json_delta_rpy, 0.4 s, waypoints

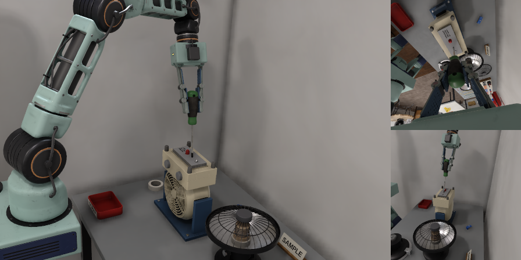R 496 112 385, -6 -40 -91, 99 -15 0, 30. Base. Camera -111 -945 841, 47 79 -40, 87 -48 7

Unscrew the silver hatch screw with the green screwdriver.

{"arm": {"position": {"x": -0.8, "y": 0.1, "z": 0.0}, "rotation": {"roll": 0.1, "pitch": 0.1, "yaw": 0.0}, "grip": 0.21}, "base": {"forward": -0.1, "left": 0.0, "turn_left": 0.0}}
